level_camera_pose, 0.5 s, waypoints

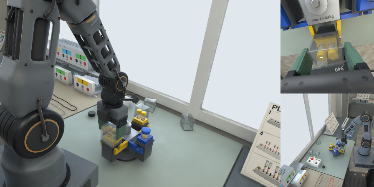R -61 435 599, 0 100 0, 79 0 -61, 72. Base. Camera 591, 4 43 90, 100 -9 0
R485609400500600500579500439072 B500500500

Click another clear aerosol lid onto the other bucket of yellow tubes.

R488598410499600500580500439080
